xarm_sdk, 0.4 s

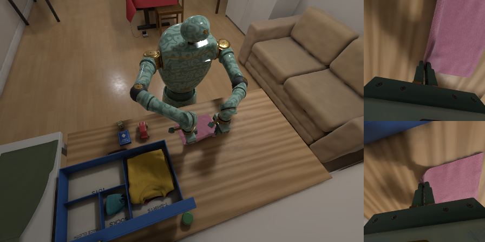R 662 -164 838, 5 8 -99, -100 0 -5, 4. L 658 10 839, 5 -8 -100, -100 -1 -5, 6. Base. Camera 1031 -356 1677, -51 20 -84, 31 95 4
right.set_servo_cartesian([661.9, -164.3, 838.2, -176.9, 4.9, -89.7])
right.set_gripper_position(31)
left.set_servo_cartesian([658.4, 10.4, 839.3, -177.4, -4.4, -89.9])
left.set_gripper_position(44)
base.move(0.0, 0.0, 0.0)

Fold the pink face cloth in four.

right.set_servo_cartesian([689.4, -165.2, 820.9, -176.6, 4.7, -89.8])
right.set_gripper_position(19)
left.set_servo_cartesian([686.4, 11.3, 822.6, -177.0, -4.4, -89.9])
left.set_gripper_position(33)
base.move(0.0, 0.2, 0.0)
